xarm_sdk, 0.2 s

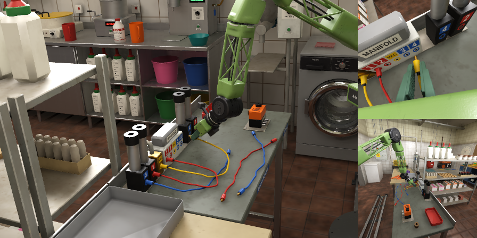R 884 -103 90, 45 -54 -71, -76 -65 1, 13. Base. Camera 1205 1421 845, -16 -91 -39, -98 20 -7
arm.set_servo_cartesian([884.4, -103.4, 89.8, 179.5, -44.9, -49.4])
arm.set_gripper_position(106)
base.move(0.0, 0.0, 0.0)

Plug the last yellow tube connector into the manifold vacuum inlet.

arm.set_servo_cartesian([916.2, -77.9, 70.8, 180.1, -44.7, -38.9])
arm.set_gripper_position(2)
